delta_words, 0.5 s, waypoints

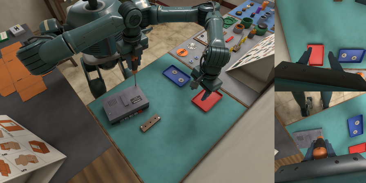R -37 462 452, -1 100 -2, 84 2 54, 31. L 239 565 369, 0 100 0, -46 0 89, 55. Base. Camera 676, -4 83 56, 100 5 0

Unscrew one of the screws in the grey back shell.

R down 2 away 2 tipaway 1 ccw 48 close 31 L up 1 B500500500
